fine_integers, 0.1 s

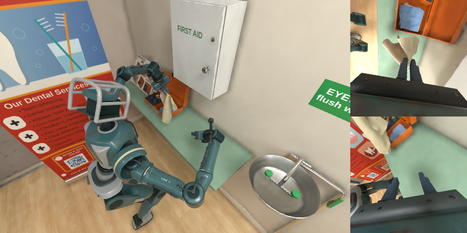R 473 -217 159, 10 76 -64, 91 -33 -24, 53. L 452 86 315, 34 0 -94, 94 0 34, 8. Base. Camera -4 -684 935, 41 60 -69, 81 -59 -4
47298,-21700,15924,-20165,-12624,-7075,5332,45229,8562,31546,20355,20290,3539,840,0,0,0

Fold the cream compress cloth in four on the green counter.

47721,-20518,15764,-18925,-13522,-7817,5332,45250,7467,31454,20350,20285,3534,455,-10,9,5
